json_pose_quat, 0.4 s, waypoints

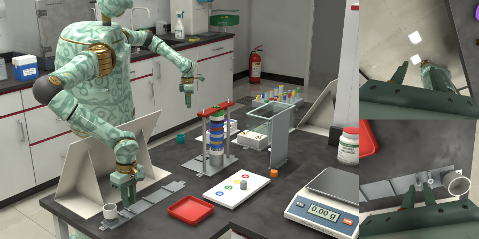R 191 -540 47, -1 1 -100, -65 -76 0, 21. L 393 404 73, 1 0 -100, 15 -99 0, 55. Base. Camera 399 -1765 794, -2 94 -35, 100 1 -3
{"right": {"position": [0.191, -0.540, 0.047], "rotation": [0.004, -0.938, 0.347, 0.005], "gripper": 0.021}, "left": {"position": [0.393, 0.404, 0.073], "rotation": [0.001, 0.997, 0.075, 0.003], "gripper": 0.055}, "base": [0.000, 0.000, 0.000]}

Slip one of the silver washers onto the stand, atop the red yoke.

{"right": {"position": [0.190, -0.541, 0.022], "rotation": [0.004, -0.938, 0.346, 0.004]}}
